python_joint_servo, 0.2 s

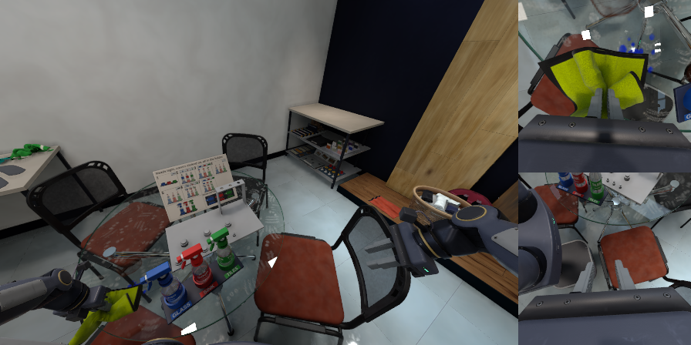R joints 18 -4 -3 109 17 74 -105, 348 -256 306, 13 57 -81, 98 -21 1, 35. L joints 106 28 44 107 -33 37 -25, 204 561 47, 12 -5 -99, 36 -93 9, 8. Torso joints 478. Base. Camera 58 13 760, 81 11 -57, 13 -99 0
right.servo_j([0.311, -0.072, -0.057, 1.902, 0.301, 1.295, -1.830])
right.gripper.move(0.035)
left.servo_j([1.850, 0.490, 0.772, 1.869, -0.569, 0.640, -0.429])
left.gripper.move(0.008)
torso.move(0.478)
base.move(0.000, 0.000, 0.000)

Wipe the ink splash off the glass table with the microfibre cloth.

left.servo_j([1.842, 0.500, 0.764, 1.868, -0.577, 0.634, -0.426])
left.gripper.move(0.004)
